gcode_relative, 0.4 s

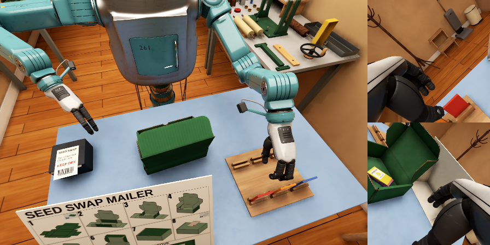R 453 -260 182, 17 12 -98, 80 56 21, 91, tips 15 -6 124, 21 99 125, 4 100 126. L 708 276 191, 20 -1 -98, -98 -1 -20, 33, tips 15 -23 125, 21 -71 125, 4 -71 125. Base. Camera 844 7 667, -56 9 -82, 16 99 0

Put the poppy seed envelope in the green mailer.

T1 G91 G1 X0.0 Y0.0 Z0.0 A0.0 B0.0 C0.0 S91.1
T2 G91 G1 X41.5 Y6.7 Z-46.0 A0.4 B0.5 C5.4 S32.5
